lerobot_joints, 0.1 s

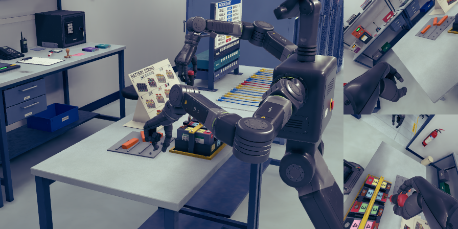R joints 112 37 -97 81 117 -79 -31, 493 -155 306, -7 -26 -96, 25 93 -27, 34, tips 15 22 124, 22 70 125, 5 71 125, -10 41 63, -21 39 57. L joints 134 96 -127 128 75 -65 26, 366 372 201, 0 0 -100, -99 17 0, 6, tips 16 -32 124, 16 -62 126, 6 -43 74, -10 -40 66, -22 -39 59. Torso joints 374. Base. Camera -306 1658 792, 42 -85 -31, -90 -44 0
{"right_j1.pos": 111.6, "right_j2.pos": 36.7, "right_j3.pos": -97.3, "right_j4.pos": 81.2, "right_j5.pos": 116.9, "right_j6.pos": -79.4, "right_j7.pos": -30.7, "right_grip.pos": 35, "right_thumb_x.pos": 15.2, "right_thumb_y.pos": 21.6, "right_thumb_z.pos": 124.4, "right_index_x.pos": 22.1, "right_index_y.pos": 69.8, "right_index_z.pos": 125.2, "right_middle_x.pos": 5.0, "right_middle_y.pos": 71.2, "right_middle_z.pos": 125.2, "right_ring_x.pos": -10.2, "right_ring_y.pos": 41.3, "right_ring_z.pos": 62.8, "right_little_x.pos": -21.5, "right_little_y.pos": 38.9, "right_little_z.pos": 57.3, "left_j1.pos": 134.2, "left_j2.pos": 96.4, "left_j3.pos": -126.8, "left_j4.pos": 128.0, "left_j5.pos": 75.5, "left_j6.pos": -64.6, "left_j7.pos": 26.2, "left_grip.pos": 6, "left_thumb_x.pos": 15.5, "left_thumb_y.pos": -31.9, "left_thumb_z.pos": 124.0, "left_index_x.pos": 15.9, "left_index_y.pos": -62.5, "left_index_z.pos": 125.7, "left_middle_x.pos": 6.2, "left_middle_y.pos": -43.3, "left_middle_z.pos": 73.9, "left_ring_x.pos": -9.8, "left_ring_y.pos": -40.4, "left_ring_z.pos": 65.6, "left_little_x.pos": -21.6, "left_little_y.pos": -39.3, "left_little_z.pos": 59.5, "t1.pos": 374.4, "forward.pos": 0.0, "left.pos": 0.0, "turn_left.pos": 0.0}

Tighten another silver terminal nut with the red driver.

{"right_j1.pos": 111.6, "right_j2.pos": 36.7, "right_j3.pos": -97.3, "right_j4.pos": 81.1, "right_j5.pos": 116.9, "right_j6.pos": -79.5, "right_j7.pos": -30.8, "right_grip.pos": 15, "right_thumb_x.pos": 16.2, "right_thumb_y.pos": 29.9, "right_thumb_z.pos": 124.4, "right_index_x.pos": 21.9, "right_index_y.pos": 64.1, "right_index_z.pos": 125.8, "right_middle_x.pos": 3.5, "right_middle_y.pos": 65.3, "right_middle_z.pos": 126.4, "right_ring_x.pos": -10.7, "right_ring_y.pos": 42.6, "right_ring_z.pos": 63.2, "right_little_x.pos": -20.8, "right_little_y.pos": 38.3, "right_little_z.pos": 57.7, "left_j1.pos": 134.2, "left_j2.pos": 96.3, "left_j3.pos": -126.8, "left_j4.pos": 128.0, "left_j5.pos": 75.5, "left_j6.pos": -64.6, "left_j7.pos": 26.2, "left_grip.pos": 6, "left_thumb_x.pos": 15.4, "left_thumb_y.pos": -31.7, "left_thumb_z.pos": 124.0, "left_index_x.pos": 15.8, "left_index_y.pos": -62.4, "left_index_z.pos": 125.7, "left_middle_x.pos": 6.1, "left_middle_y.pos": -43.3, "left_middle_z.pos": 74.0, "left_ring_x.pos": -9.8, "left_ring_y.pos": -40.4, "left_ring_z.pos": 65.6, "left_little_x.pos": -21.1, "left_little_y.pos": -39.4, "left_little_z.pos": 58.8, "t1.pos": 374.4, "forward.pos": 0.1, "left.pos": 0.1, "turn_left.pos": 0.0}
